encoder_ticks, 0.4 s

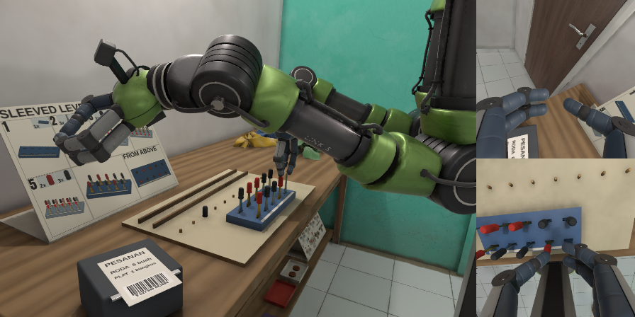R joints -15 -8 120 40 -97 116, 387 -61 106, 1 2 -100, 0 -100 -2, 18, tips 0 -17 144, 12 18 147, -12 18 146. L joints 36 -12 128 44 -48 86, 507 475 263, 65 57 -50, 75 -58 32, 20, tips 0 19 130, 12 -18 131, -12 -18 130. Torso joints 647. Base. Camera 109 739 364, 44 -86 -27, -88 -47 4
1876,1959,3414,2501,946,3364,18,0,-17,144,12,18,147,-12,18,146,2457,1914,3507,2554,1497,3022,20,0,19,130,12,-18,131,-12,-18,130,647,0,0,2048

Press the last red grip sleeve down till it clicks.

1849,2005,3437,2488,898,3429,27,0,-25,148,12,19,147,-12,18,146,2459,1915,3508,2554,1494,3024,20,0,19,130,12,-18,131,-12,-18,130,646,0,0,2048
